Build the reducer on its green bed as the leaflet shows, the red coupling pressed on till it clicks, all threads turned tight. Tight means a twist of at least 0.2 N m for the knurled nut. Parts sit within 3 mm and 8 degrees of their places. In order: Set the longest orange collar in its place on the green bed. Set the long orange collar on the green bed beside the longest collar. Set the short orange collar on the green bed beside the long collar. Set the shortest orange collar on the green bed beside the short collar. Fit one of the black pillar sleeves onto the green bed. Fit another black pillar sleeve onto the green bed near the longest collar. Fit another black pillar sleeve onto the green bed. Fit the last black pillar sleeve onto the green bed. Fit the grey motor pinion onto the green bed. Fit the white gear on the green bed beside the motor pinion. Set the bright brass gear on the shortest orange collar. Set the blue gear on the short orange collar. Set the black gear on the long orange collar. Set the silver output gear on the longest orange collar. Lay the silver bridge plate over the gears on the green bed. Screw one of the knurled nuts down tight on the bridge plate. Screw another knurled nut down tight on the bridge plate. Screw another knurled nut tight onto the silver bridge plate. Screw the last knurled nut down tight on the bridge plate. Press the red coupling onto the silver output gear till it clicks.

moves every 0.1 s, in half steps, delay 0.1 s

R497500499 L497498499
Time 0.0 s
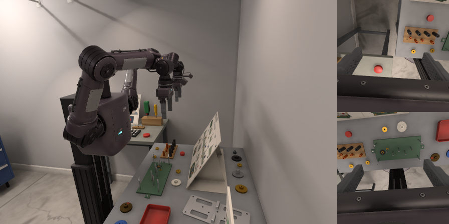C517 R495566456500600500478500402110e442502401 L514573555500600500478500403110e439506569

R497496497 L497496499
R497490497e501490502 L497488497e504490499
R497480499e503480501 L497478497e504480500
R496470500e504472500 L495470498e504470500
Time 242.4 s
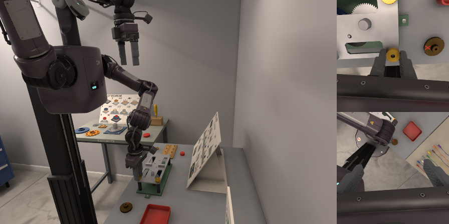C517 R465506419500600500554500416110e409443366 L458635430500600500464500407023e468545500

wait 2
L498500501500522500500
L498500501500546500500
L498500501500572500500
L498500501500596500500
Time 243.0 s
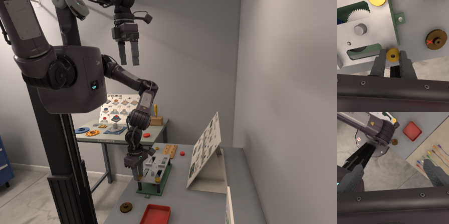C517 R465506420500600500554500416110e409443366 L458635430500600500442500418023e469544499

L498500501500608500500e516462485
L498500501498610501500
L497500499498608501500
L497500499500610500500e509460479
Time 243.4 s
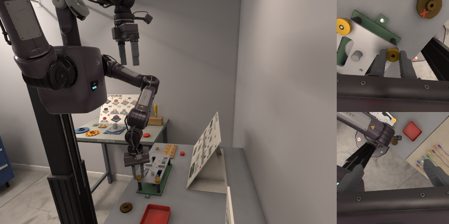C517 R465506420500600500554500416110e409443366 L458635430500600500401500485023e472537496

L497500499498610501500
L496500500498610501500
L496500500500610500500e503482490
L496500500500608500500e500498500
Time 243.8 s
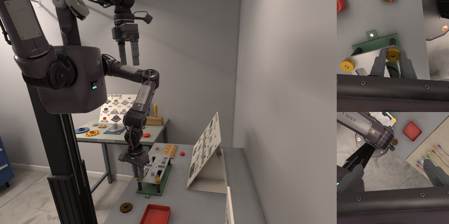C517 R465506420500600500554500416110e409443366 L459635430500600500417500556023e474528492

L496500500499608503500e499504503
L496500500499610503500e500500500
L494500502498610501500e500502500
L494500502500610500500e499506503
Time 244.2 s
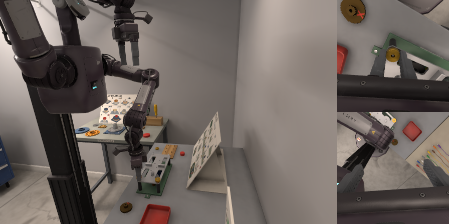C517 R465506420500600500554500416110e409443366 L459635430500600500485500599023e474528491

L494500502501610502500e499506503
L494500502499608503500e501502502
L494500502499608503500e500500500
L495500504500610500500e499504503
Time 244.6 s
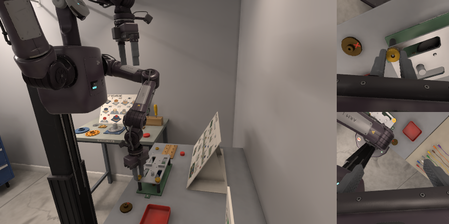C517 R465506419500600500554500416110e409443366 L459635430500600500571500570023e474528492

L495500504500610500500e499506503
L495500504501610502500e500502500
L497500503501610502500e500500500
L497500503501608502500e500504504
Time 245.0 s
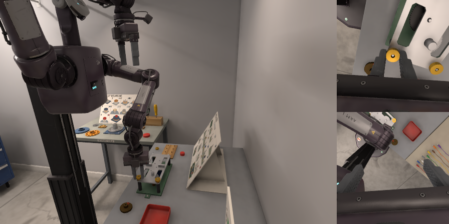C517 R465506419500600500554500416110e409443366 L458635430501600500600499494023e474528492

L497500503501608502500e499504503
L497500503501610502500e500494496
L497500503501610502500
L499500503501604502510
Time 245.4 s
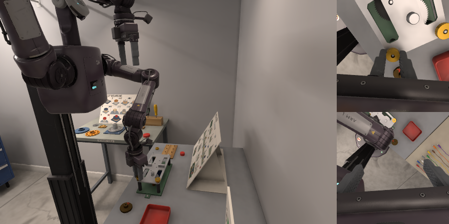C517 R465506419500600500554500416110e409443366 L458635430500600500570499429023e474528492

L499500503501582502509
L499500503500554500500
L499500503500510500500
L499498503500466500500
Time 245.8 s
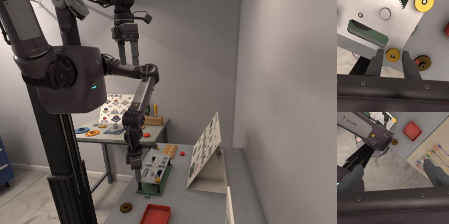C517 R465506419500600500554500416110e409443366 L458635430500600500516500401033e474521488

L499498503500428500500
L499498503502402499500
L496498501502392499500
L498500501500392500500
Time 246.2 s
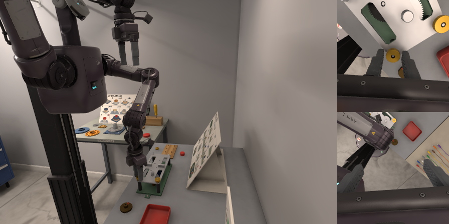C517 R465506420500600500554500416110e409443366 L458635430500600500567500426032e474526491

L499500503499392498500
L499500503499390498500
L496498501500390500500
L497498503500392500500
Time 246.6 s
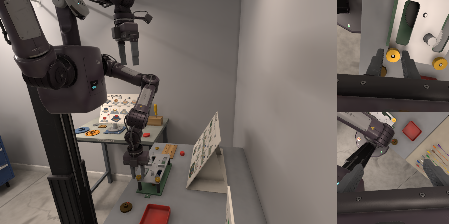C517 R465506419500600500554500416110e409443366 L458635430500600500600500490032e472535496

L499500503500392500500
L499500503502390499500e491520506
L498500501501390497500e497504499
L497498499499392498500e499502498
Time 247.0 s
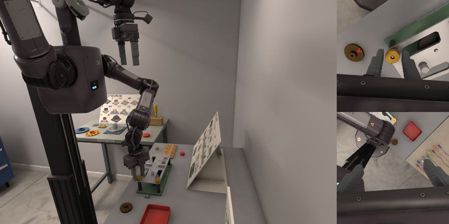C517 R465506420500600500554500416110e409443366 L458635430500600500566500575032e470542498

L496498501500392500500e500498500
L497498503500390500500e501494497
L499498503500390500500e499500498
L499500503500390500500e499502498
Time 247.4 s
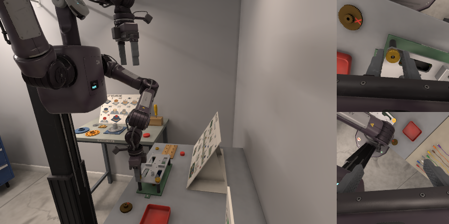C517 R465506419500600500554500416110e409442366 L458635430500600500489500599032e470541498

L499500503502390499500e499504498
L498498501502392499500e499502498
L496498501500392500500e501496497
L498498501499390498500e500498500
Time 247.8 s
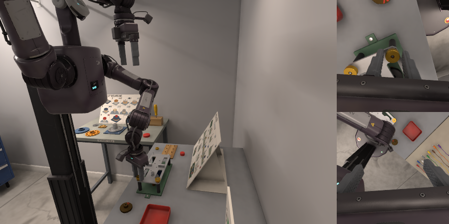C517 R465506419500600500554500416110e409443366 L458635430500600500419500559032e470542498

L499498503499390498500e500502500
L497500503500390500500e500500500
L499500503500390500500e499500498
L498498501500390500500e499500498
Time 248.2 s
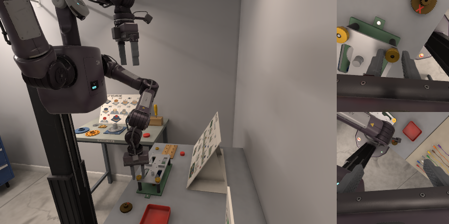C517 R465506419500600500554500416110e409443366 L458635430500600500402500479032e470542499

L496498501500392500500
L496498501500396500486e490522508
L498500505500416500500
L499500503500442500500
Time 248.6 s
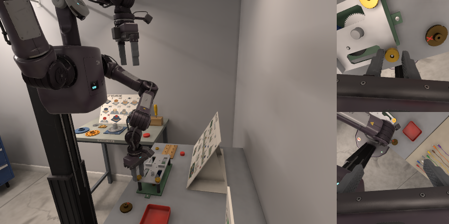C517 R465506419500600500554500416110e409443366 L458635430500600500446500416032e469545499

L499498503500470500500
hold
hold
hold
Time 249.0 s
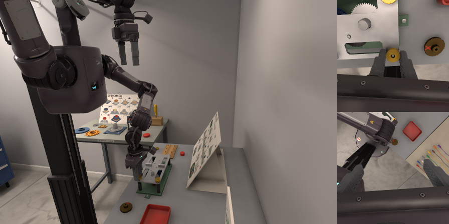C517 R465506419500600500554500416110e409443366 L458635430500600500464500407024e467547500

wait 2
L498498501500520500500
L498498501500546500500
L498498501500574500500
L498498501500596500500e514468488
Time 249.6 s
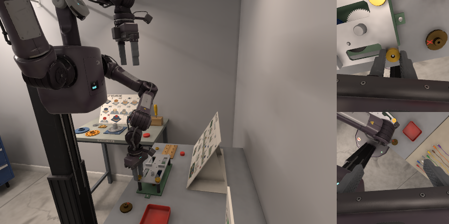C517 R465506420500600500554500416110e409443366 L458635430500600500449500414024e468546500

L498498501500606500500
L498498501498610501500
L497498499498610501500e513462484
L497498499498610501500
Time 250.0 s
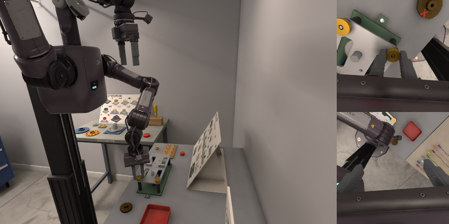C517 R465506420500600500554500416110e409443366 L458635430500600500401500486024e471539497

L497498499498610501500
L496498500498608501500
L496498500500608500500
L497498503500610500500e503478486
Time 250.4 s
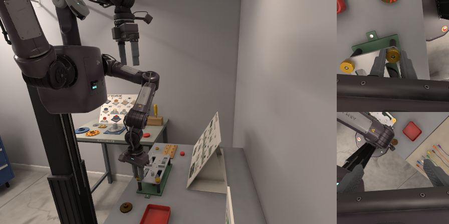C517 R465506419500600500554500416110e409443366 L458635430500600500423500564024e473531493

L497498503498610501500e502494499
L497498503498608501500e501500502
L498498501498610501500e501500502
L498498501500610500500e500500500
